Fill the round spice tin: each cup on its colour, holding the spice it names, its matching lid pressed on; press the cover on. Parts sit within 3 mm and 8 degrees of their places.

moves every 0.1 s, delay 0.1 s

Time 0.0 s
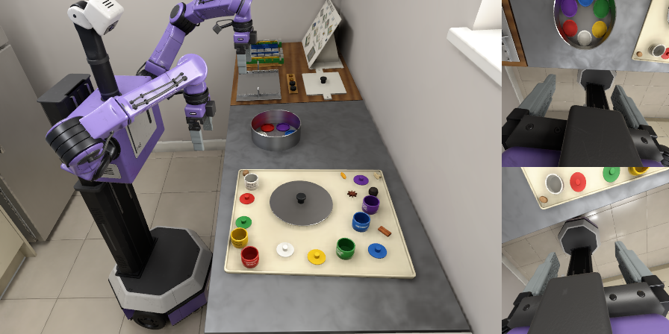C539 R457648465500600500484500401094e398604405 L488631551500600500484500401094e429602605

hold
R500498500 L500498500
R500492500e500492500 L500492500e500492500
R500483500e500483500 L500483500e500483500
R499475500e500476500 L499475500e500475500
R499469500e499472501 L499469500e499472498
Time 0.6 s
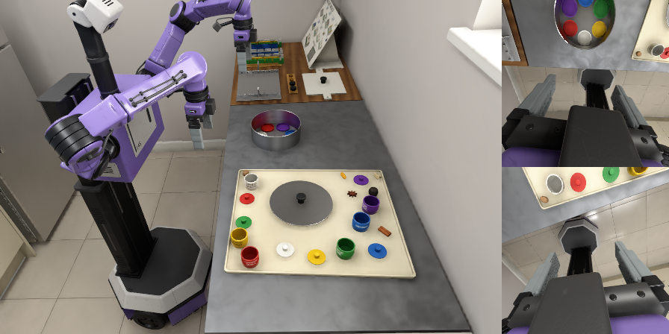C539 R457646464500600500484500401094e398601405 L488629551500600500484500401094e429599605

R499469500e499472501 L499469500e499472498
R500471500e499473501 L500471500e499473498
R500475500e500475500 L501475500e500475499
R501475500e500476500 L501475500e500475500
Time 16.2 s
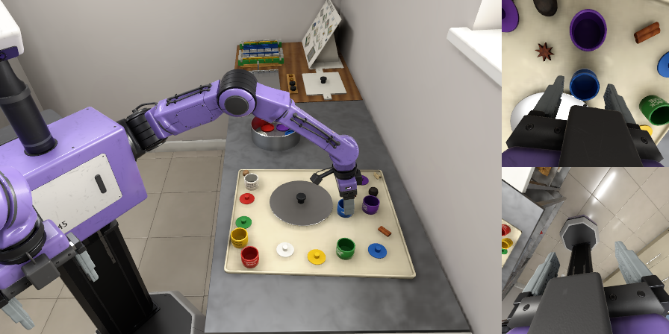C539 R418622322500600500432500426094e336577305 L564701441516599501499501400068e488598438

L499506500500499500460
L499502500500500500460
L500501499500500500460
L500501500500500500490
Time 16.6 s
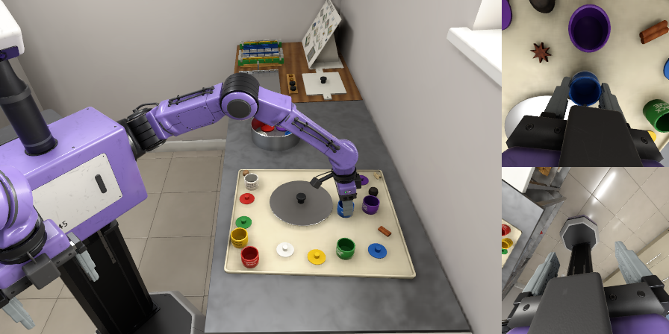C539 R418622322500600500432500426094e336577305 L564704441516599500500500400049e488600438

L500501500500500500490
L500501500500500500490
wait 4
L500485500
L500469502
L498453510
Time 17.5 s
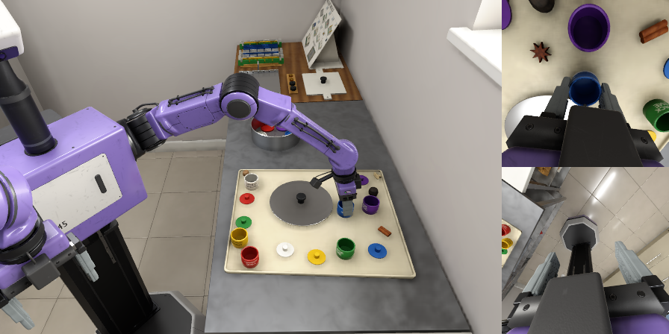C539 R418622322500600500432500426094e336577305 L564704441516599500500500400049e488599438

L493449522
L488459539500499500500
L484474554500498501500e487477525
L482489564500498501500
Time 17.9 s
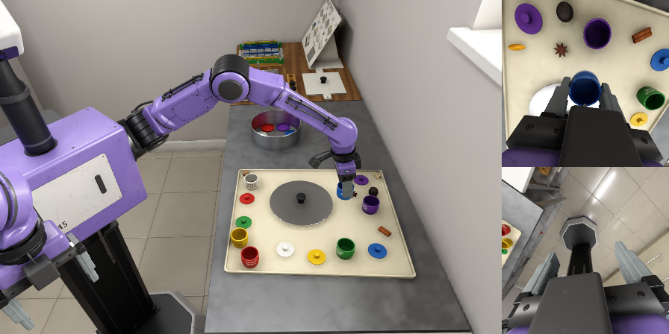C539 R418622322500600500432500426094e336577305 L563687447516599500500500400049e483588443

L482497567500498501500
L482500567
L481500566501498500500
L480500566
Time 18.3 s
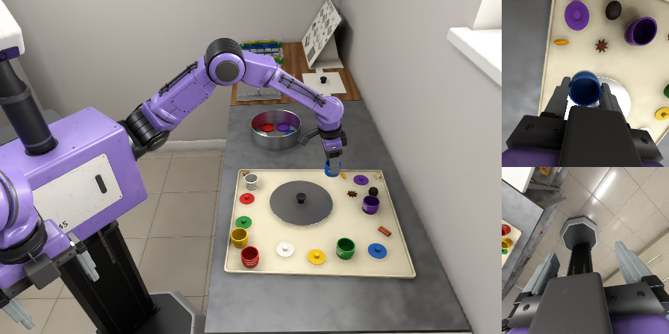C539 R418622322500600500432500426094e336578305 L557684470516599500502499400049e480583455

L480499567501498500500
L481500567
L481500567500498500500
L481501566e496508525
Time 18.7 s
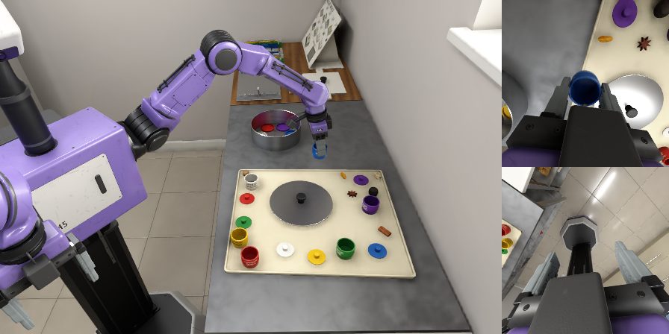C539 R418622322500600500432500426094e336578305 L550684494516599500504500400049e476583468

L480501566500498500500e501511517
L481500566501498500500e505514513
L481499566501498500500e505517516
L481499567501498500500e504521520
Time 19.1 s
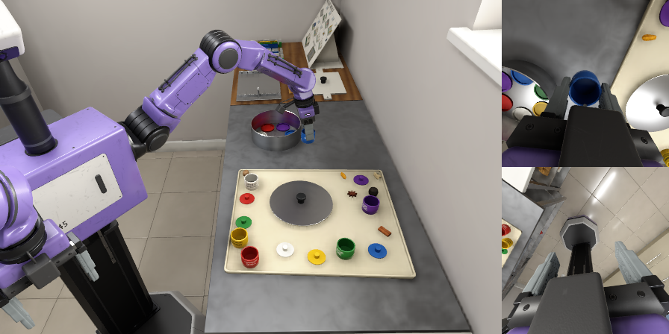C539 R418622322500600500432500426094e336578305 L543685518516599500506499400049e476587476

L481500566e504525522
L483500561e503527523
L485500553501499500500e502526521
L489500540e500522518
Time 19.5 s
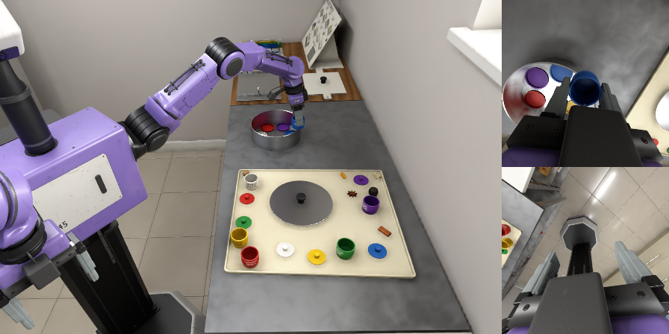C539 R418622322500600500432500426094e336578305 L536684541515599501508499400049e477595483

L492500526
L496500513
L498499505500499500500
hold
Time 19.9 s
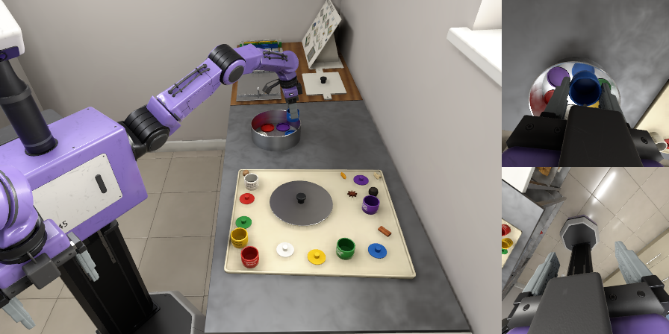C539 R418622323500600500432500426094e336578305 L533685552515599501508500400049e477601489

hold
hold
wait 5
L499512500
L499525500
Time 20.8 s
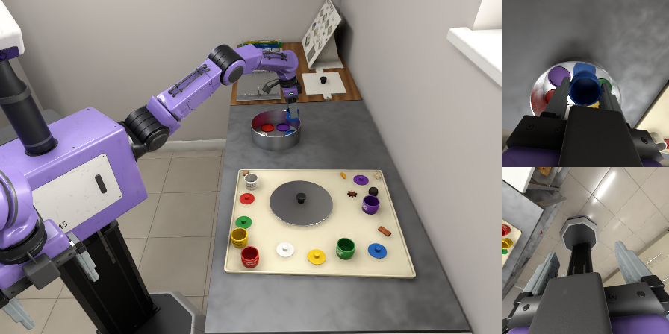C539 R418622322500600500432500426094e336577305 L533684553515599501509500400049e477601489

L499538500
L500542500
L500538500
L500529500
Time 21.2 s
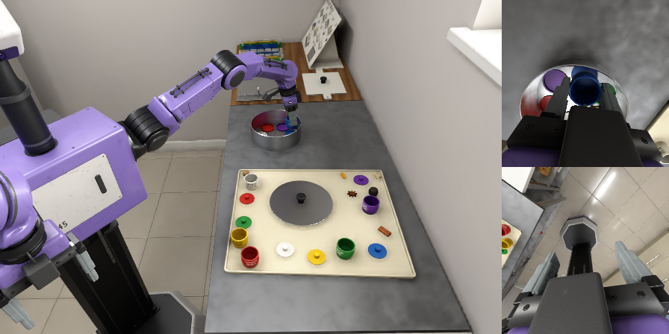C539 R418622322500600500432500426094e336578305 L532696553515599501509500400049e477607491

L500519499
L499512499
L500506499
hold
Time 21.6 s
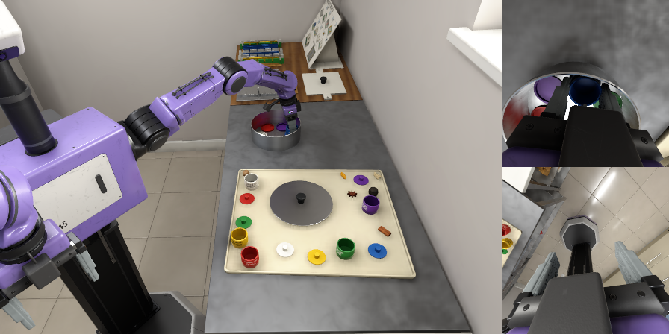C539 R418622322500600500432500426094e336578305 L532704553515599501509500400049e478612493

hold
hold
L500500500500500500510
L500500500500500500507
